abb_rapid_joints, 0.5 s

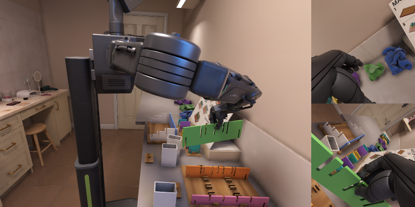R joints 83 83 -97 110 124 -54 -82, 422 -300 246, 18 7 -98, 2 100 8, 0, tips 12 33 104, 24 43 104, 5 45 106, -8 35 48, -18 34 43. L joints 41 118 -35 126 99 -50 22, 387 416 417, 0 0 -100, -100 0 0, 81, tips 13 10 103, 18 -89 104, 3 -89 105, -11 -90 102, -24 -88 86. Torso joints 931. Base. Camera 56 -761 497, 23 93 -30, 97 -23 4
T_ROB_R: MoveAbsJ [83.0,83.4,-96.7,109.6,124.2,-53.9,-82.4], vmax, fine, tool0;
T_ROB_R: g_MoveTo 0.0;
T_ROB_R: Set_thumb [11.7,33.5,104.2];
T_ROB_R: Set_index [23.8,43.2,104.4];
T_ROB_R: Set_middle [5.3,45.4,105.9];
T_ROB_R: Set_ring [-8.4,35.2,48.0];
T_ROB_R: Set_little [-18.2,34.0,43.2];
T_ROB_L: MoveAbsJ [40.8,118.3,-34.6,125.5,99.5,-50.5,22.4], vmax, fine, tool0;
T_ROB_L: g_MoveTo 80.6;
T_ROB_L: Set_thumb [12.6,10.3,103.3];
T_ROB_L: Set_index [17.8,-89.0,104.3];
T_ROB_L: Set_middle [3.3,-89.5,105.3];
T_ROB_L: Set_ring [-10.6,-90.1,102.1];
T_ROB_L: Set_little [-23.7,-87.8,85.8];
Set_torso [931.4];
Set_base [0.0,0.0,0.0];

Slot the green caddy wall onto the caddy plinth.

T_ROB_R: MoveAbsJ [88.2,75.2,-95.9,124.5,122.4,-59.4,-77.7], vmax, fine, tool0;
T_ROB_R: Set_thumb [18.7,64.5,86.2];
T_ROB_R: Set_index [15.8,30.2,97.4];
T_ROB_R: Set_middle [3.4,27.9,94.6];
T_ROB_R: Set_ring [-8.4,35.8,46.6];
T_ROB_R: Set_little [-18.1,34.8,42.6];
T_ROB_L: MoveAbsJ [40.7,118.2,-34.7,125.5,99.3,-50.3,22.4], vmax, fine, tool0;
Set_torso [932.3];
